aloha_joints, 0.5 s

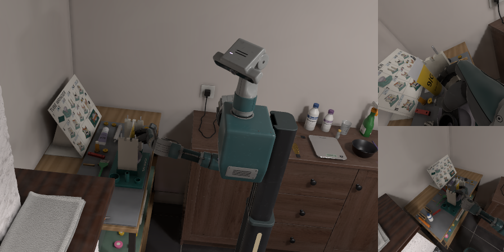R joints -13 13 8 113 -47 -57 141, 478 -407 168, 90 -22 -37, -24 -97 0, 29, tips 14 22 124, 23 66 125, 6 65 125, -10 43 56, -22 42 51. Torso joints 775. Base. Camera 241 1112 1194, -1 -85 -52, -99 -5 10
[-0.232, 0.224, 0.133, 1.964, -0.826, -0.999, 2.465, 0.30, 0.014, 0.022, 0.124, 0.023, 0.066, 0.125, 0.006, 0.065, 0.125, -0.010, 0.043, 0.056, -0.022, 0.042, 0.051, 0.775, 0.000, 0.000, 0.000]

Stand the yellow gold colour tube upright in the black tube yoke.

[-0.233, 0.217, 0.133, 1.945, -0.832, -0.987, 2.473, 0.15, 0.016, 0.036, 0.121, 0.023, 0.059, 0.123, 0.006, 0.058, 0.122, -0.010, 0.043, 0.056, -0.022, 0.042, 0.051, 0.775, 0.000, 0.000, 0.000]
